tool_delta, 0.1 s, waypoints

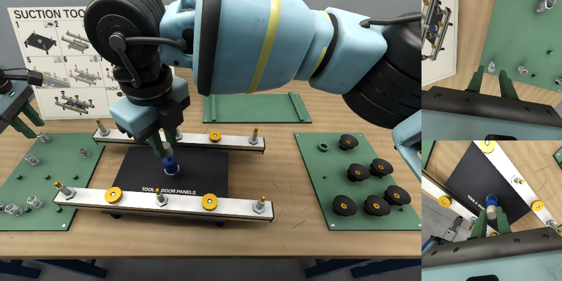R -87 290 232, 0 100 0, 60 0 80, 21. L -465 373 358, 0 100 0, 7 0 -100, 33. Base. Head 0 50. Camera 1283, 0 76 65, 100 0 0

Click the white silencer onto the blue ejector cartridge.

R499501516500500501480 B500500500 E500502
